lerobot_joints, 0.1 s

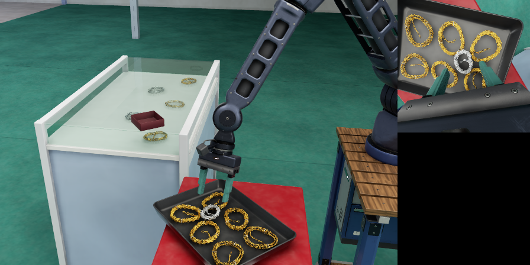R joints -25 35 5 113 29 20 -66, 734 308 78, 12 31 -94, 93 -36 0, 68. Camera 627 1269 725, 14 -89 -43, -99 -16 1
{"j1.pos": -25.1, "j2.pos": 35.2, "j3.pos": 5.3, "j4.pos": 112.7, "j5.pos": 28.6, "j6.pos": 19.5, "j7.pos": -66.1, "grip.pos": 62}

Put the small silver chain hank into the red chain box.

{"j1.pos": -25.2, "j2.pos": 38.2, "j3.pos": 6.1, "j4.pos": 111.8, "j5.pos": 29.1, "j6.pos": 17.2, "j7.pos": -66.0, "grip.pos": 62}
